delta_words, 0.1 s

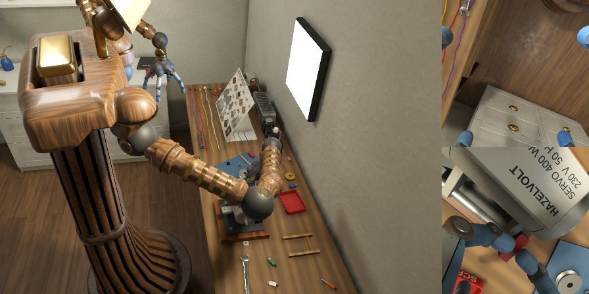R 181 1233 1139, -19 98 -3, -15 0 99, 9, tips 0 -14 163, 116 0 176, 0 14 163, -116 0 177. L -291 1040 1734, 0 100 0, -16 0 -99, 195, tips 0 110 179, 110 0 179, 0 -110 179, -110 0 179. Base. Camera 2166, 2 64 77, 100 -2 0

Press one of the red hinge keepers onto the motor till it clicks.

R left 1 down 1 tipaway 0 close 9t500507495i500500500m501490492r500500500 L right 0 B500500500
